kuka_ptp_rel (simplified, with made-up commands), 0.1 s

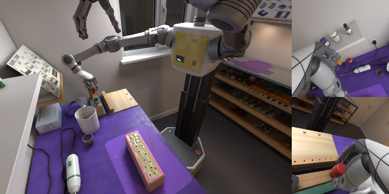R joints 62 59 -72 42 -57 100 47, 625 -428 168, 1 2 -100, -58 82 1, 37, tips 14 24 134, 26 78 136, 6 77 135, -11 44 71. L joints 111 39 -64 89 79 -97 73, 676 -6 606, 0 0 -100, -100 0 0, 104, tips 9 10 133, 25 -112 135, 6 -113 135, -11 -113 131. Torso joints 885. Base. Camera 893 461 687, -54 -61 -58, -74 67 -1

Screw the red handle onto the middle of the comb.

R: PTP_REL {A1 2.30, A2 -1.76, A3 -2.85, A4 -0.96, A5 -4.48, A6 3.09, A7 -10.53}
R: GRIP(37.0)
